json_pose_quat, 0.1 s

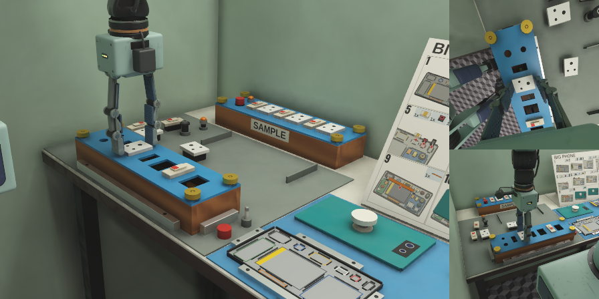R 373 82 882, 0 0 -100, 100 1 0, 57. Base. Camera -69 -619 1200, 64 67 -38, 73 -68 2
{"arm": {"position": [0.373, 0.082, 0.882], "rotation": [0.001, -0.705, -0.709, -0.002], "gripper": 0.057}, "base": [0.000, 0.000, 0.000]}

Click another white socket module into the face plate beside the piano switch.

{"arm": {"position": [0.373, 0.082, 0.887], "gripper": 0.056}}
